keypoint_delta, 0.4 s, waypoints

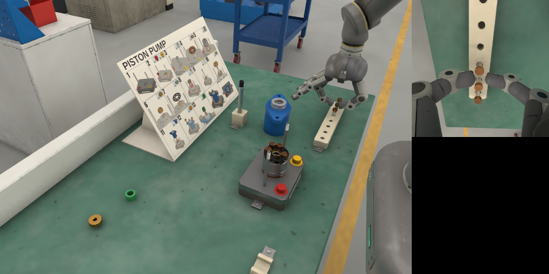R 403 551 872, 0 100 0, -86 0 50, 14, tips 0 -20 158, 30 124 157, 0 17 160, -30 124 157. Base. Camera 609, -1 61 79, 100 1 0

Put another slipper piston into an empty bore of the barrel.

R499510498497499503505499499t500500499i500499501m500500500r500500500
